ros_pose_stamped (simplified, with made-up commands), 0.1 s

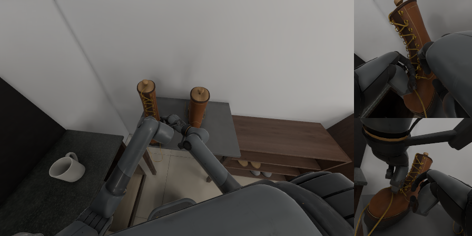R 528 -55 98, 46 55 -69, 74 19 64, 3, tips 17 32 107, 25 60 109, 6 44 75, -13 40 67. L 537 6 90, 31 3 -95, -84 -46 -28, 0, tips 17 -39 108, 24 -50 109, 6 -45 65, -13 -42 58. Base. Camera 125 -21 630, 62 -17 -76, -27 -96 0
right_pose: {position: {x: 0.5283, y: -0.0546, z: 0.0976}, orientation: {x: 0.505, y: 0.769, z: 0.388, w: 0.044}}
right_gripper: {position: 0.0030}
right_thumb: {thumb_x: 0.0174, thumb_y: 0.0323, thumb_z: 0.1074}
right_index: {index_x: 0.0251, index_y: 0.0599, index_z: 0.1089}
right_middle: {middle_x: 0.0056, middle_y: 0.0436, middle_z: 0.0748}
right_ring: {ring_x: -0.0131, ring_y: 0.0401, ring_z: 0.0667}
left_pose: {position: {x: 0.5367, y: 0.0055, z: 0.0899}, orientation: {x: -0.846, y: 0.510, z: -0.126, w: 0.092}}
left_gripper: {position: 0.0000}
left_thumb: {thumb_x: 0.0174, thumb_y: -0.0394, thumb_z: 0.1078}
left_index: {index_x: 0.0242, index_y: -0.0498, index_z: 0.1091}
left_middle: {middle_x: 0.0056, middle_y: -0.0448, middle_z: 0.0653}
left_ring: {ring_x: -0.0135, ring_y: -0.0424, ring_z: 0.0578}
base: {forward: 0.0000, left: 0.0000, turn_left: 0.000}

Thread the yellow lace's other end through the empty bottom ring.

right_pose: {position: {x: 0.5294, y: -0.0506, z: 0.0965}, orientation: {x: 0.502, y: 0.770, z: 0.392, w: 0.041}}
right_gripper: {position: 0.0021}
right_thumb: {thumb_x: 0.0174, thumb_y: 0.0333, thumb_z: 0.1074}
right_index: {index_x: 0.0252, index_y: 0.0592, index_z: 0.1090}
right_middle: {middle_x: 0.0056, middle_y: 0.0436, middle_z: 0.0749}
right_ring: {ring_x: -0.0133, ring_y: 0.0400, ring_z: 0.0664}
left_pose: {position: {x: 0.5366, y: 0.0057, z: 0.0900}, orientation: {x: -0.846, y: 0.510, z: -0.126, w: 0.092}}
left_thumb: {thumb_x: 0.0183, thumb_y: -0.0427, thumb_z: 0.1063}
left_index: {index_x: 0.0242, index_y: -0.0459, index_z: 0.1067}
left_middle: {middle_x: 0.0056, middle_y: -0.0449, middle_z: 0.0653}
left_ring: {ring_x: -0.0133, ring_y: -0.0418, ring_z: 0.0578}
